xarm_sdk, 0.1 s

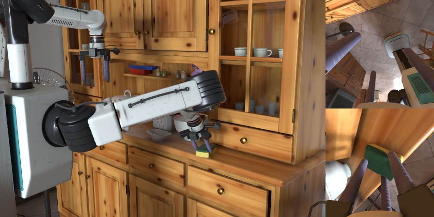R 770 -225 35, 53 -1 -85, -31 -93 -19, 58. L 540 182 340, 0 0 -100, -17 -99 0, 116. Camera -558 -1005 536, 78 59 -21, 60 -80 -2
right.set_servo_cartesian([770.4, -224.9, 34.6, -167.5, -30.0, -24.9])
right.set_gripper_position(424)
left.set_servo_cartesian([540.0, 182.3, 339.6, -179.9, 0.0, -9.8])
left.set_gripper_position(850)

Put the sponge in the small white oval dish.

right.set_servo_cartesian([769.1, -203.1, 34.4, -167.3, -29.9, -24.9])
right.set_gripper_position(416)
